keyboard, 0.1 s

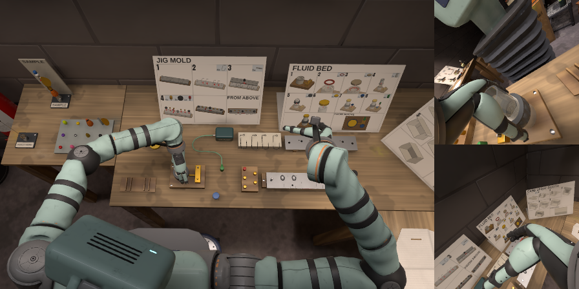R 214 709 337, -49 60 63, 87 39 31, 81, tips 13 -10 103, 18 89 104, 3 90 105. L -142 1112 341, -1 100 1, -34 -1 94, 73, tips 13 4 105, 20 -82 105, 6 -82 106. Base. Camera 1187, 0 93 38, 100 0 0

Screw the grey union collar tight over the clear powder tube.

L> q11
